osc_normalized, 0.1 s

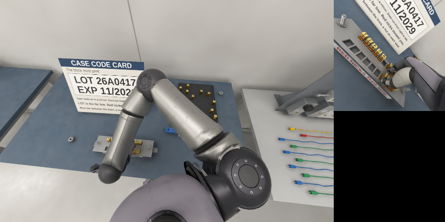R 306 76 48, 2 -1 -100, 86 -51 3, 3, tips 13 28 105, 13 49 106, 6 37 55, -8 35 49. Base. Head -25 59. Camera 112 -28 640, 46 -21 -86, -42 -91 0

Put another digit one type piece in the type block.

[0.000, 0.000, 0.000, 0.000, 0.000, 0.000, 1.00, -0.002, -0.020, 0.004, -0.003, 0.021, 0.005, 0.000, 0.000, 0.000, 0.000, 0.000, 0.000, 0.000, 0.000, 0.000, 0.000, 0.000]
